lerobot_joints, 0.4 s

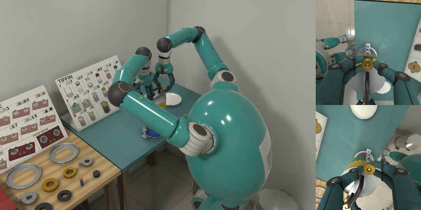R joints 128 73 -72 123 123 -96 -111, 346 -148 1108, 0 -1 -100, -98 -20 0, 18, tips 0 -18 144, 12 17 146, -12 18 146. L joints 134 44 -78 99 -61 92 66, 392 -14 1106, 1 -1 -100, 94 -33 1, 18, tips 0 18 144, 12 -17 146, -12 -17 146. Torso joints 439. Base. Camera -192 1120 1945, 34 -75 -57, -91 -41 0
{"right_j1.pos": 128.2, "right_j2.pos": 72.8, "right_j3.pos": -72.2, "right_j4.pos": 122.7, "right_j5.pos": 123.0, "right_j6.pos": -95.9, "right_j7.pos": -110.8, "right_grip.pos": 14, "right_thumb_x.pos": 0.0, "right_thumb_y.pos": -17.9, "right_thumb_z.pos": 144.4, "right_index_x.pos": 11.5, "right_index_y.pos": 17.4, "right_index_z.pos": 146.1, "right_middle_x.pos": -11.5, "right_middle_y.pos": 17.5, "right_middle_z.pos": 145.7, "left_j1.pos": 133.5, "left_j2.pos": 43.5, "left_j3.pos": -77.7, "left_j4.pos": 99.1, "left_j5.pos": -61.1, "left_j6.pos": 91.6, "left_j7.pos": 66.0, "left_grip.pos": 15, "left_thumb_x.pos": 0.0, "left_thumb_y.pos": 18.3, "left_thumb_z.pos": 144.4, "left_index_x.pos": 11.5, "left_index_y.pos": -17.3, "left_index_z.pos": 145.7, "left_middle_x.pos": -11.5, "left_middle_y.pos": -17.2, "left_middle_z.pos": 145.7, "t1.pos": 438.8, "forward.pos": 0.0, "left.pos": 0.0, "turn_left.pos": 0.0}

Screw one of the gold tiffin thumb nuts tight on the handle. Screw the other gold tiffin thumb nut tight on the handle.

{"right_j1.pos": 135.9, "right_j2.pos": 74.2, "right_j3.pos": -80.7, "right_j4.pos": 123.0, "right_j5.pos": 124.9, "right_j6.pos": -92.5, "right_j7.pos": -63.8, "right_grip.pos": 3, "right_thumb_x.pos": 0.0, "right_thumb_y.pos": -5.3, "right_thumb_z.pos": 139.4, "right_index_x.pos": 11.5, "right_index_y.pos": 6.6, "right_index_z.pos": 142.1, "right_middle_x.pos": -11.5, "right_middle_y.pos": 7.8, "right_middle_z.pos": 142.7, "left_j1.pos": 129.5, "left_j2.pos": 42.1, "left_j3.pos": -71.0, "left_j4.pos": 98.9, "left_j5.pos": -64.4, "left_j6.pos": 96.5, "left_j7.pos": 19.3, "left_grip.pos": 3, "left_thumb_x.pos": 0.0, "left_thumb_y.pos": 4.0, "left_thumb_z.pos": 139.0, "left_index_x.pos": 11.5, "left_index_y.pos": -6.4, "left_index_z.pos": 142.1, "left_middle_x.pos": -11.5, "left_middle_y.pos": -5.9, "left_middle_z.pos": 141.7, "t1.pos": 436.8, "forward.pos": 0.0, "left.pos": 0.0, "turn_left.pos": 0.0}
